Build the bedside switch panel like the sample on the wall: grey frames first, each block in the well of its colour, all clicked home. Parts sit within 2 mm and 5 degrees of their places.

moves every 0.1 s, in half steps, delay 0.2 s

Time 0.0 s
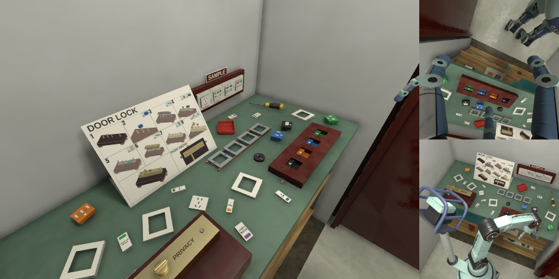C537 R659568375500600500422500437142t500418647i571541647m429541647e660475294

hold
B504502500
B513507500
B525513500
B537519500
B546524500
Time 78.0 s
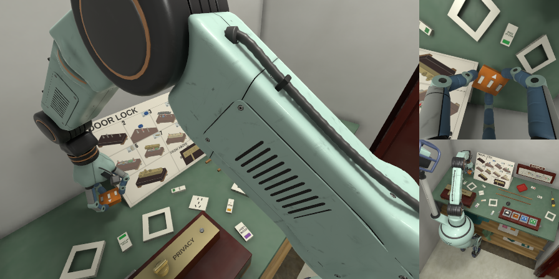C537 R425609336499600500411499455050t500469645i530516646m470516646e491502300

R611500505498550498500
R611500507498550498500
R613500509500552498500
R609500512500550498500
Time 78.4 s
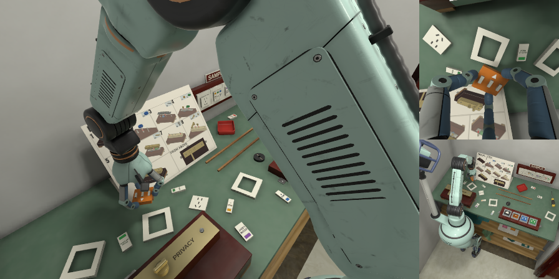C537 R450609336499600500400499492050t500469645i530516646m470516646e505491299

R608500516500550498500
R606500520500550498500i485496496m514495496
R606500522500550498500
R606498524500550500500
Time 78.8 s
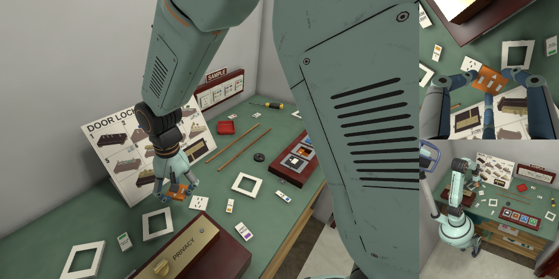C537 R474609339500600500405500531050t500469645i530516646m470516646e518484297

R604498526500550500500
R605500532500550498500
R603500536500550498500
R601500540500550498500
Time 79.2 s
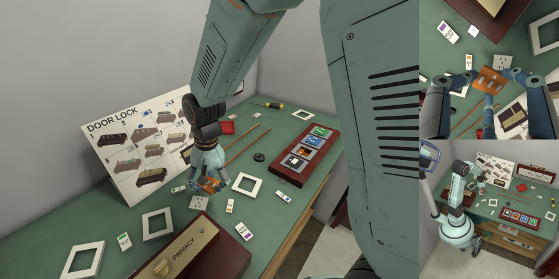C537 R497609344499600500423499564050t500469645i530517646m470516646e527480296

R600500542500550498500
R600500544500550498500m515496495
R602500548500552498500
R598500551500550498500
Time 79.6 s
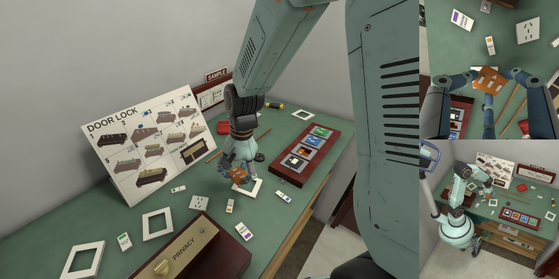C537 R519609352499600500453500588050t500469645i530517646m470516646e534480299

R596500553500550498500
R599500559502550498500
R599500560502550498500
R595500561500550498500
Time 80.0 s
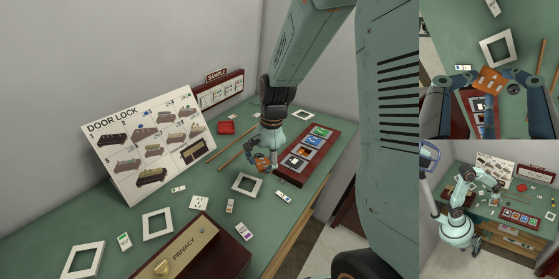C537 R541609363499600499490501599050t500469645i530517646m470517646e541482305

R595500561500550498500
R595502563502550498500
R593502563502550498500
R589508561500550500500
